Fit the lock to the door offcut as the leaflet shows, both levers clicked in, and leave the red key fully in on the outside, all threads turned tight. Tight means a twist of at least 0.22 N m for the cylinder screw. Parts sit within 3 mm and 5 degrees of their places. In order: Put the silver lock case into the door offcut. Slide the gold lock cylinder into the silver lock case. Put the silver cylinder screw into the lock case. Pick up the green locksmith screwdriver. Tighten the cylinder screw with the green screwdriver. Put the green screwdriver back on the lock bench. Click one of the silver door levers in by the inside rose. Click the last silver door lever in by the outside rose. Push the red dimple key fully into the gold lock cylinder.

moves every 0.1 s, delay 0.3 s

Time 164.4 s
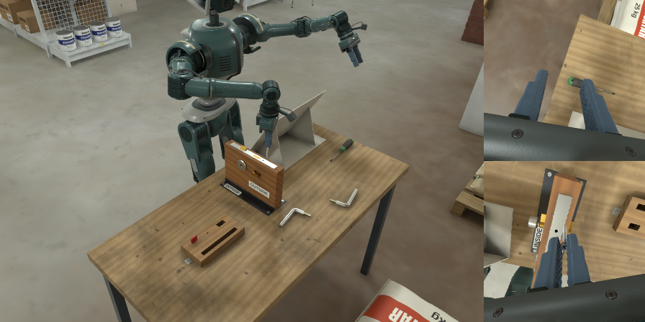C537 R531706558501600500476500403008e456646558 L639682682547582467441501419039e583668763

hold
hold
R494502506
R488505511
R488508511
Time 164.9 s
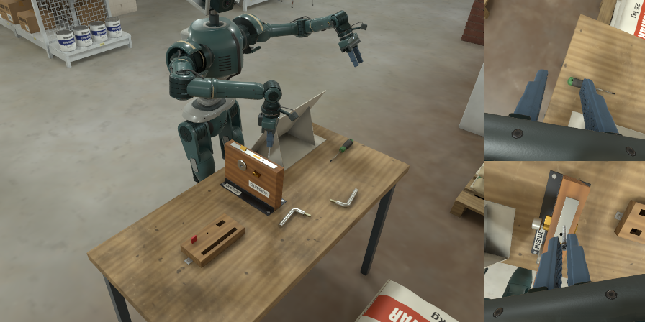C537 R532706558501600500477500403008e456647558 L639682682547582467441501419039e583668763

R492509508
R497507504
R499503501
hold
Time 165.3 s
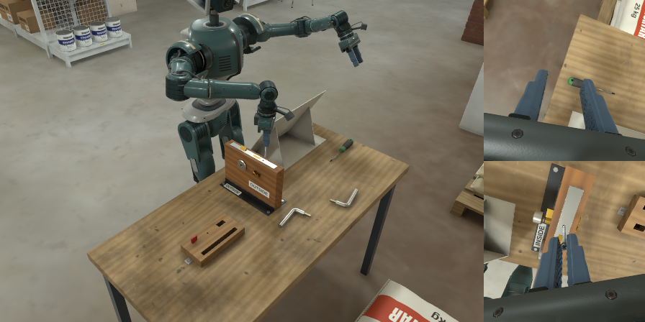C537 R528709562501600499477499403008e452648557 L639682682547582467441501419039e583668763

hold
R500501500501499501500
R500503500501499503500
R500505500501500504500
R500506500
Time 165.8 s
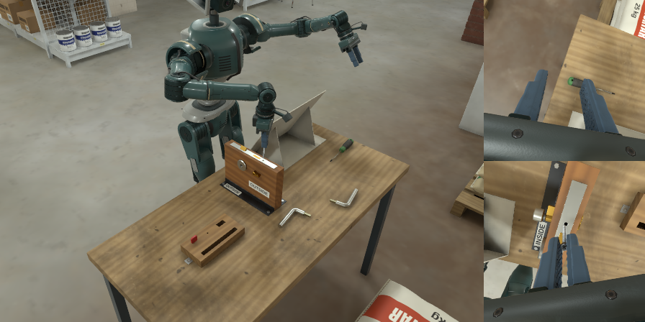C537 R527710563501600500477500403008e452648557 L639682682547582467441501419039e583668763

R500506500
R500505500
R500505500
R500500500
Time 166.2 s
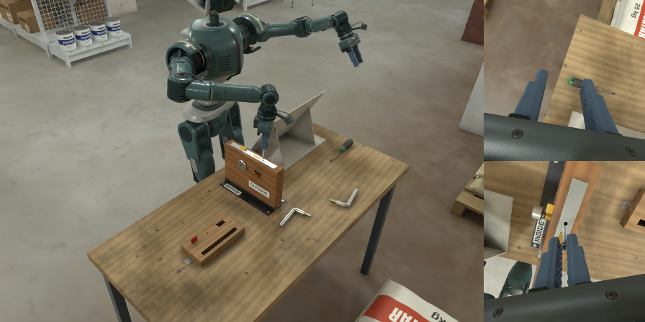C537 R527712563497600501477500403008e454649557 L639682682547582467441501419039e583668763

hold
hold
hold
hold
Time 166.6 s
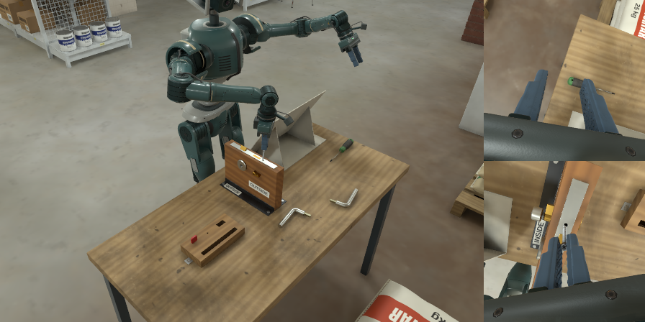C537 R527713563497600501477500403008e454649557 L639682682547582467441501419039e583668763

hold
R500499500500500499500
R501499500500500498500
R501499500
R500499500
hold
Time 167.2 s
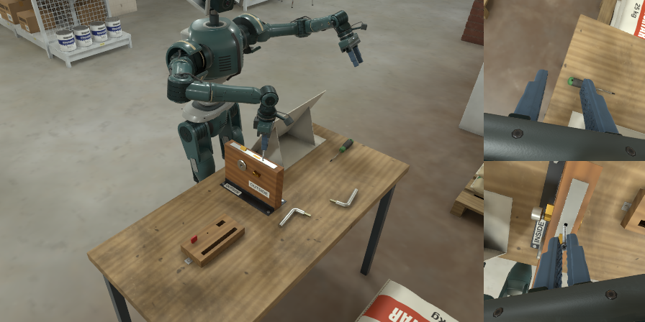C537 R527713563498600501477500403008e454649557 L639682682547582467441501419039e583668763

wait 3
R500501500
hold
R500501500
R500501501
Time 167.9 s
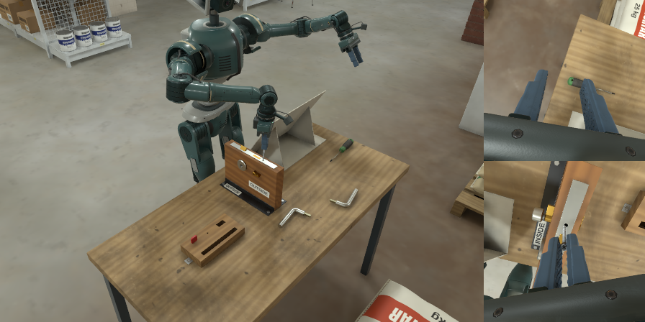C537 R527712563499600501477501403008e453649557 L639682682547582467441501419039e583668763

R500501501
R499501500
R499501500
R498502499
hold
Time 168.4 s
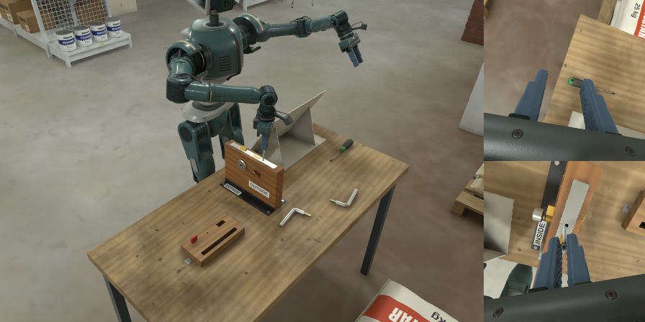C537 R527713563499600501477500403008e453649557 L639682682547582467441501419039e583668763

R500501498
hold
R501501499
R502501500
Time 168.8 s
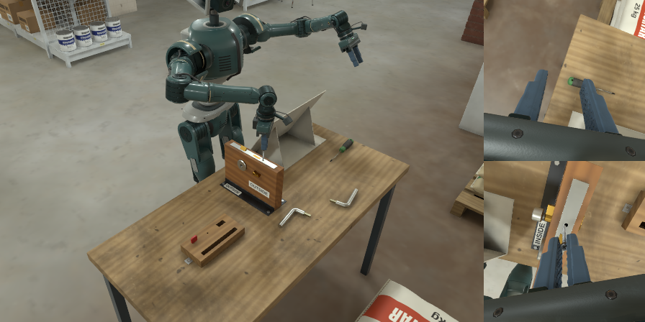C537 R527713563499600501477501403008e453649557 L639682682547582467441501419039e583668763

R501501500
R500500501
hold
hold
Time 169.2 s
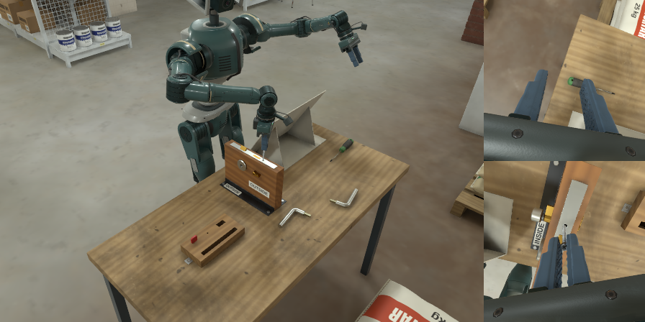C537 R527713562498600501477500403008e454649557 L639682682547582467441501419039e583668763

R500499501501500500500
hold
R500500501
R500502500
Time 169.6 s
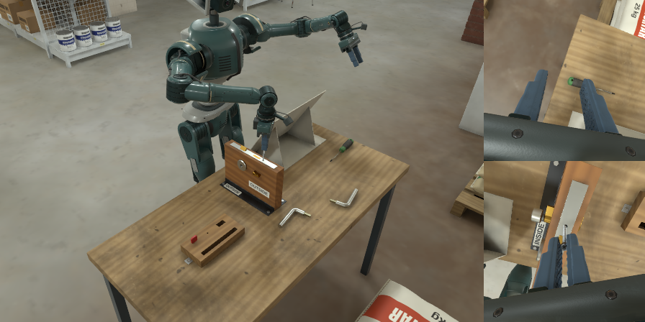C537 R527713563499600501477500403008e453649557 L639682682547582467441501419039e583668763

R500504500
R500506501
R500506501
R500506500
R500506500
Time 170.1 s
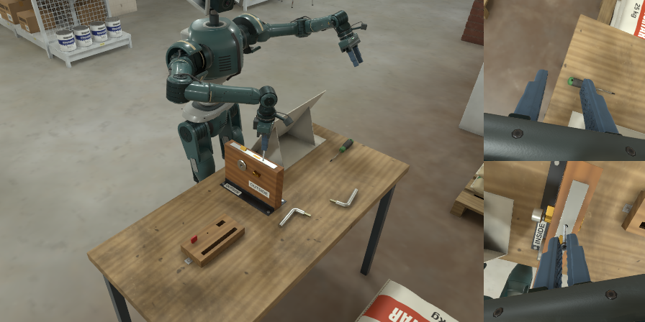C537 R527714563499600501477501403008e454650557 L639682682547582467441501419039e583668763

R501505500
R500505500
R500505500
R500506500
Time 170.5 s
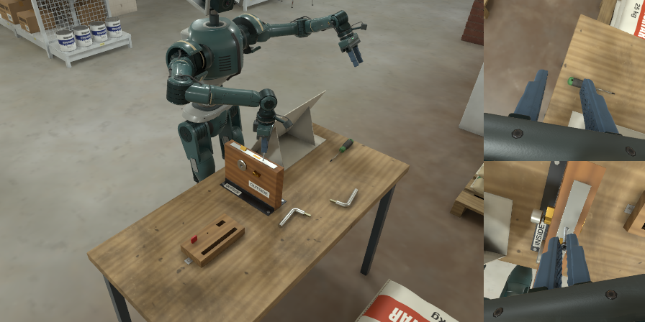C537 R527716563499600501477501403008e454651557 L639682682547582467441501419039e583668763

R500506500
R500505500
R500505501
R500505501
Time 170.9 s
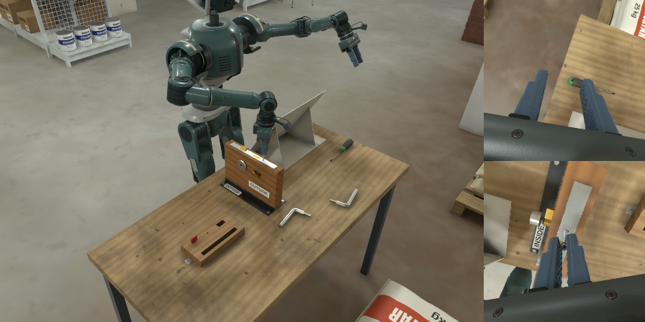C537 R527719563498600501477501403008e454652557 L639682682547582467441501419039e583668763

R500505501
R500506500
R501506500
R501506500
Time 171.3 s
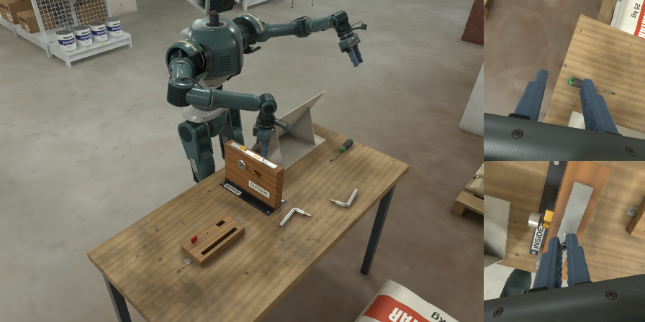C537 R527721563499600501477501403008e454653557 L639682682547582467441501419039e583668763

R500500500
hold
hold
hold
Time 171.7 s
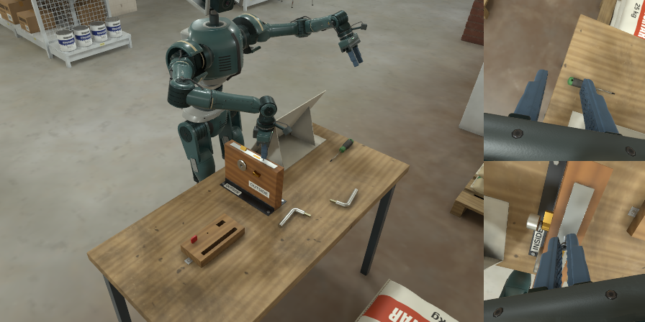C537 R527723563498600501477501403008e455653557 L639682682547582467441501419039e583668763

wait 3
R502499500500500498500
R503498500501500497500
hold
hold
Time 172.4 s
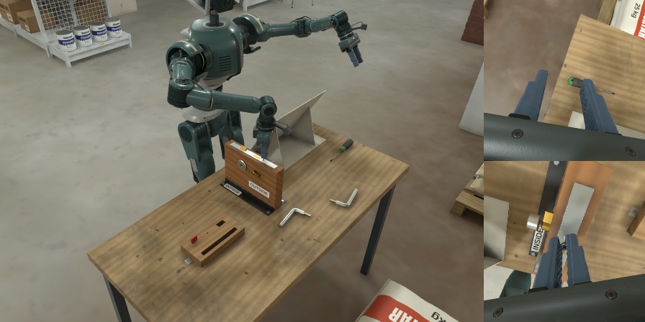C537 R527723563499600501477501403008e454653557 L639682682547582467441501419039e583668763

hold
hold
R501500500
R501501500
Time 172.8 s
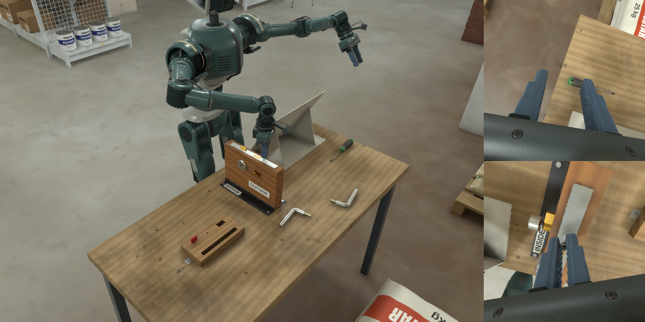C537 R528722563501600502477502403008e454653557 L639682682547582467441501419039e583668763

hold
R500502501
hold
R500501502
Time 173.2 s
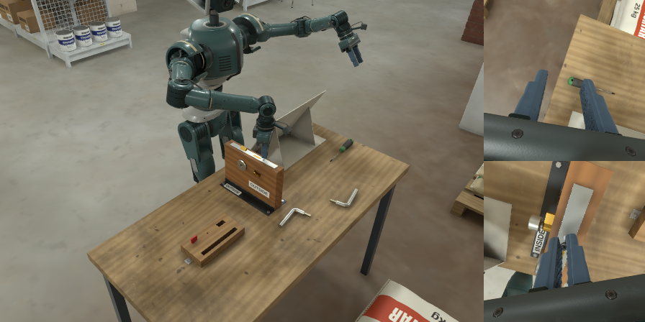C537 R528722563501600502477502403008e454654557 L639682682547582467441501419039e583668763

R499500501
hold
R499500500
R499501499
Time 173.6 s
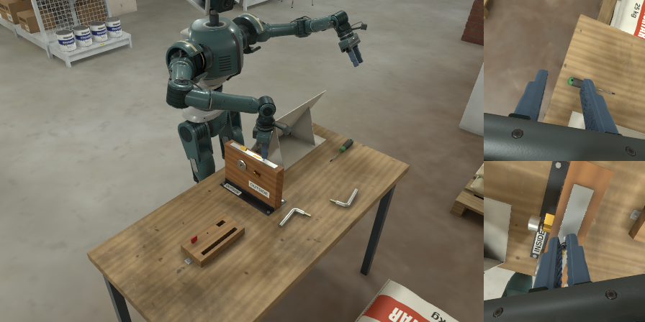C537 R528723563501600502477502403008e453654557 L639682682547582467441501419039e583668763

R500501499
R501501499
hold
R502501500
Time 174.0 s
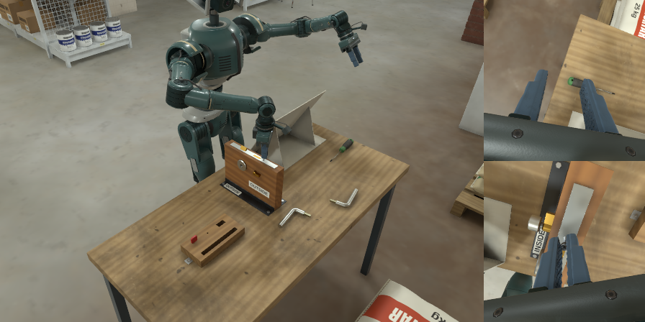C537 R528723563501600502477503403008e453654557 L639682682547582467441501419039e583668763

R502501501
hold
hold
R501501501
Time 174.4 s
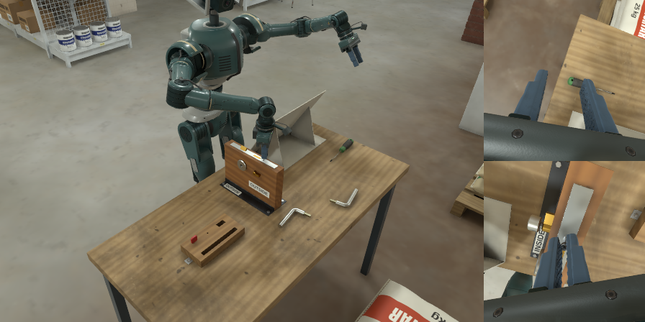C537 R528723563501600502477502403008e454654557 L639682682547582467441501419039e583668763

R501503501500500499500
R502504501
R502505501
R501500500500500500500
hold
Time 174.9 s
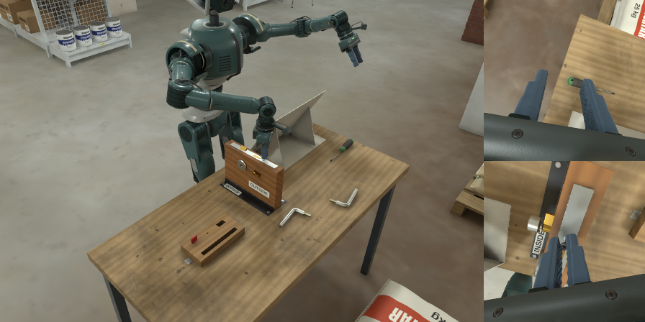C537 R528724563501600502477502403008e454654557 L639682682547582467441501419039e583668763

hold
hold
hold
hold
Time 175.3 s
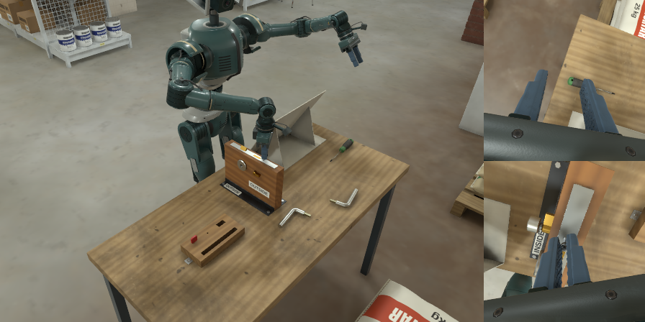C537 R528724563501600502477502403008e454654557 L639682682547582467441501419039e583668763

R503499501500500498500
R505498500500500497500
hold
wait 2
R502500501
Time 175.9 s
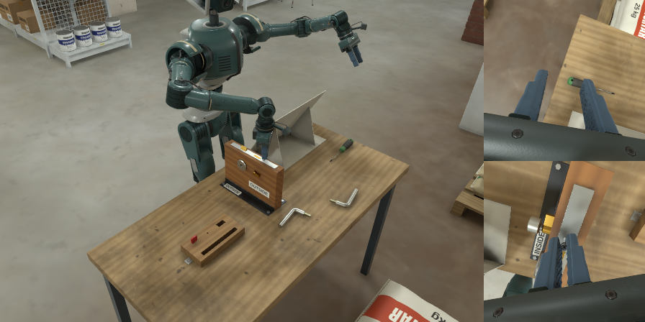C537 R528724562502600502477502403008e453654557 L639682682547582467441501419039e583668762

R502501501
R502502501
hold
R502502501500500500500
R501501502
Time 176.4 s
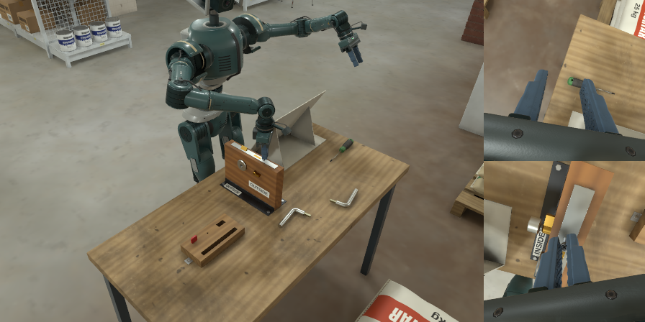C537 R528724562503600501477502403008e453654557 L639682682547582467441501419039e583668763

hold
R500501502
R500500501
R500500500
R500501500
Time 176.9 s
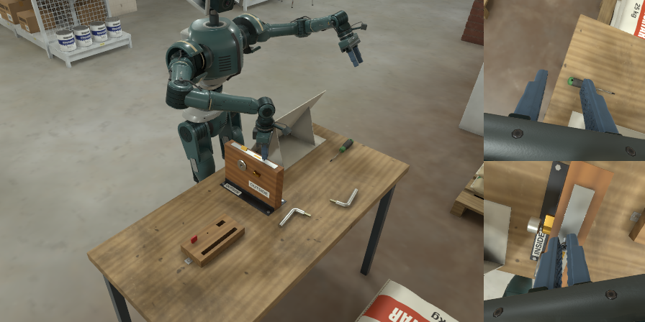C537 R528724562503600501477502403008e453654557 L639682682547582467441501419039e583668763

R501501499
R502501499
R502501500
R503501500
R503500501500499499500
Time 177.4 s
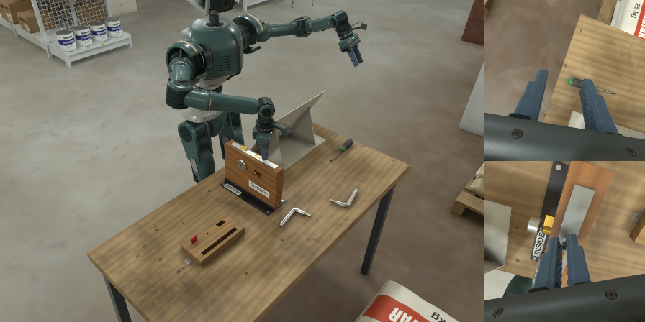C537 R528724562503600502477502403008e453654557 L639682682547582467441501419039e583668763

hold
hold
hold
R503501501
R503503501
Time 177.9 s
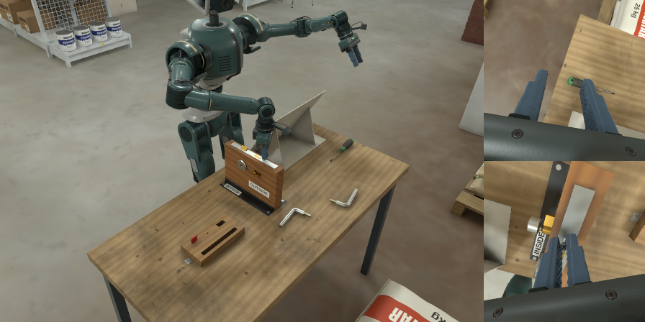C537 R528724562502600502478502403008e453654557 L639682682547582467441501419039e583668763

R504505501
R502500500500500500500
hold
hold
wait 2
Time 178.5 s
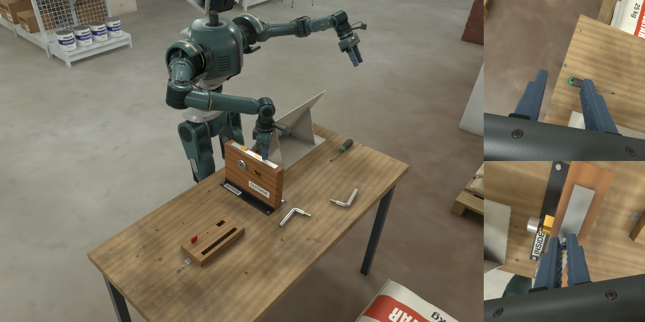C537 R528724562502600502477502403008e453654557 L639682682547582467441501419039e583668763

hold
R504499501500500498500
R504498501
hold
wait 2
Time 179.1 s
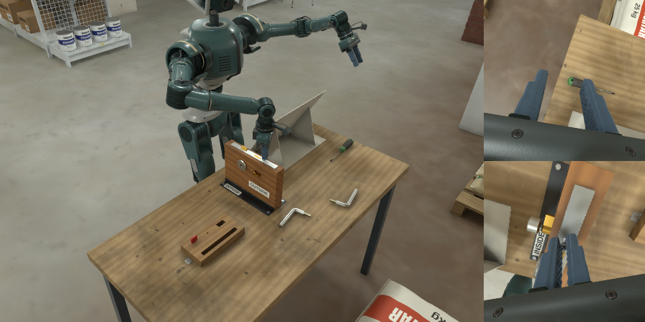C537 R528724562502600502477502403008e453655557 L639682682547582467441501419039e583668763

R503500501
R502501501
R502502501
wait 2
R502501502
hold
R501500502
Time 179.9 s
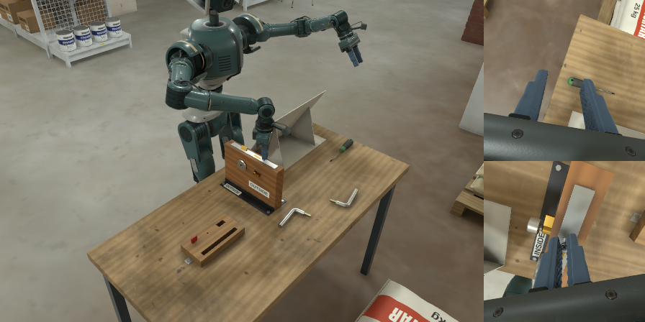C537 R528724562503600501477502403008e453655556 L639682682547582467441501419039e583668763

R501500501
hold
R501501500
R502501499
hold
R503501500
R504501501
hold
